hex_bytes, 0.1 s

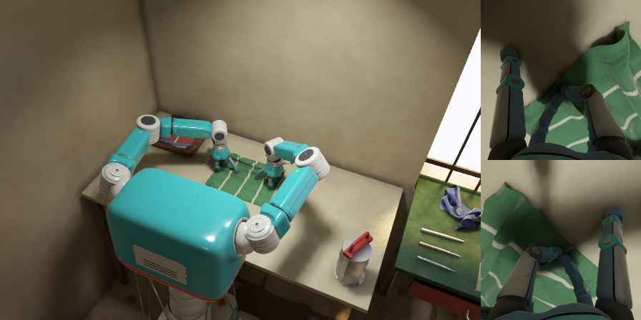R 141 1450 1302, 1 100 0, -40 0 -92, 0, tips 0 -6 120, 82 0 120, 0 5 118, -77 0 121. L -86 1449 1400, 1 100 -1, 40 0 91, 0, tips 0 9 121, 80 0 120, 0 -3 118, -76 0 122. Base. Camera 1460, 0 71 71, 100 0 0

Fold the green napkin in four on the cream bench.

8078057F5800800800FFF800800800800800800800800800800800800800800800800800800FFF800800800800800800800800800800800800800800800
